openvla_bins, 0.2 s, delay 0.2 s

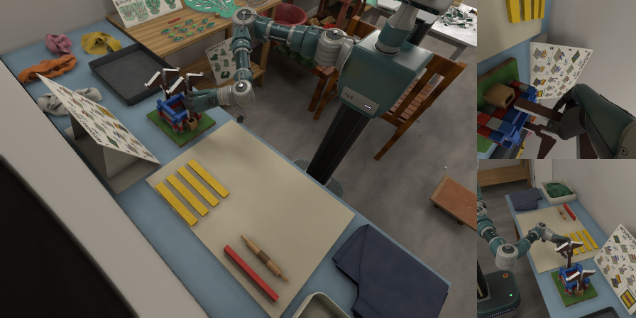R -187 -221 944, -70 -32 64, -69 55 -47, 10, tips 15 28 124, 16 62 126, 7 44 72, -10 41 63, -21 40 57. Base. Camera 835, 6 -57 -82

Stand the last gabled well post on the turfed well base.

128 129 129 128 128 128 0 128 128 128 128 128 128 128 128 128 128 128 128 128 128 128 128 128 128
